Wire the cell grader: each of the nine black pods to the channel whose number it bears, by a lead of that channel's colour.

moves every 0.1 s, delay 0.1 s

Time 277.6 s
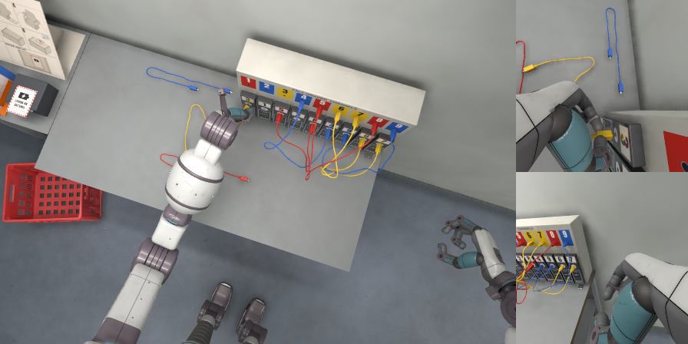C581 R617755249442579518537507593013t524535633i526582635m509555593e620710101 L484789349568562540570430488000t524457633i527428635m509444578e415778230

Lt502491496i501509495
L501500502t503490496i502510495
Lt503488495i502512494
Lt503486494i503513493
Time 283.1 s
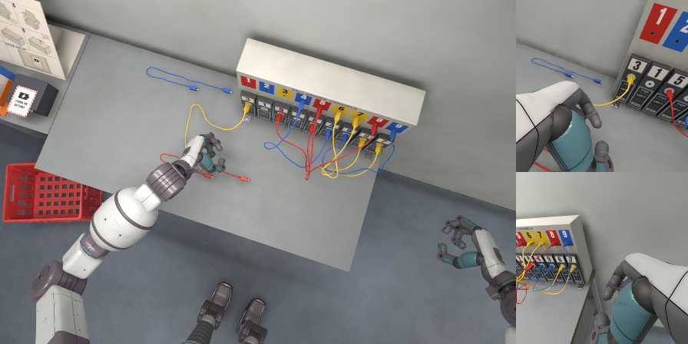C581 R617755249442579518537507593013t524535633i526582635m509555593e620710101 L464790311564576495521476405013t524466633i526418635m509446593e349768214

L504519489507518501500e482486500
L505520489508517500500e484486502
L507521490508517500500e487488502
L507523490507517500500
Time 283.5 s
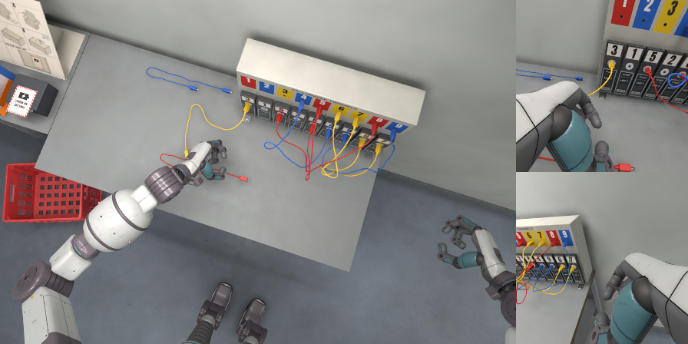C581 R617754249442579518537507593013t524535633i526582635m509555593e620710101 L466798306561578488496488401013t524466633i526418635m509446593e341762213

L507523492506515499500
L507525493505513499500
L506523495504509499500
L505519497503505499500
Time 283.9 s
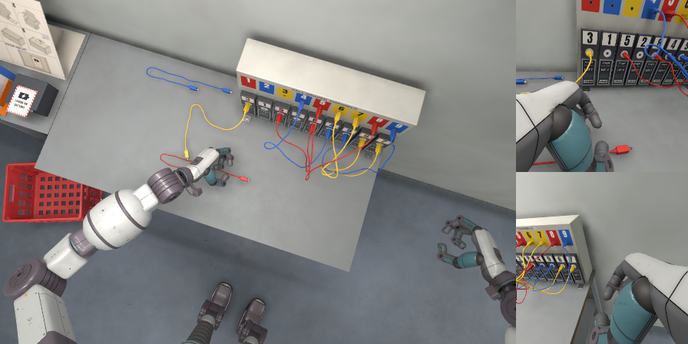C581 R617755249442579517537507593013t524535633i526582635m509555593e620710101 L469808302558580482474497404013t524466633i526418635m509446593e339759215

L502513498501502500500
L501505499500501500500
L500500500
hold
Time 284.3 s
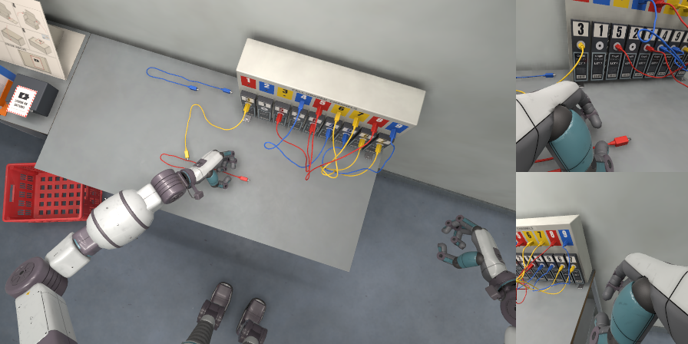C581 R617755249442579518537507593013t524535633i526582635m509555593e620710101 L470813301557580481469500405013t524466633i526418635m509446593e340759216

L501500500
L507502498
L513505495500499500500
L517508493500498500500
